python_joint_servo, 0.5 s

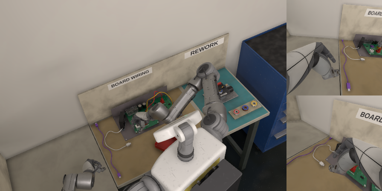R joints 67 61 -95 136 15 -58 120, 520 -73 131, -1 40 -92, 100 6 2, 15, tips 15 29 134, 16 74 135, 6 47 80, -11 43 71. L joints 16 77 -29 124 -116 39 -115, 477 223 129, -2 -60 -80, -100 -5 6, 15, tips 15 -28 134, 16 -73 135, 7 -46 80, -11 -44 71. Torso joints 731. Base. Camera -412 494 1690, 54 -37 -76, -66 -75 -10
right.servo_j([1.164, 1.067, -1.659, 2.380, 0.257, -1.005, 2.095])
right.gripper.move(0.015)
right.move_thumb(0.015, 0.029, 0.134)
right.move_index(0.016, 0.074, 0.135)
right.move_middle(0.006, 0.047, 0.080)
right.move_ring(-0.011, 0.043, 0.071)
left.servo_j([0.271, 1.348, -0.503, 2.171, -2.025, 0.674, -2.006])
left.gripper.move(0.015)
left.move_thumb(0.015, -0.028, 0.134)
left.move_index(0.016, -0.073, 0.135)
left.move_middle(0.007, -0.046, 0.080)
left.move_ring(-0.011, -0.044, 0.071)
torso.move(0.731)
base.move(0.000, 0.000, 0.000)

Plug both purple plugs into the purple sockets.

right.servo_j([1.286, 1.001, -1.710, 2.206, 0.346, -0.808, 1.859])
right.move_thumb(0.015, 0.028, 0.134)
right.move_index(0.016, 0.073, 0.135)
right.move_middle(0.006, 0.047, 0.081)
right.move_ring(-0.011, 0.044, 0.071)
left.servo_j([0.520, 1.181, -0.588, 2.252, -2.201, 1.298, -1.691])
left.move_thumb(0.014, -0.028, 0.134)
left.move_index(0.016, -0.072, 0.135)
left.move_middle(0.007, -0.047, 0.080)
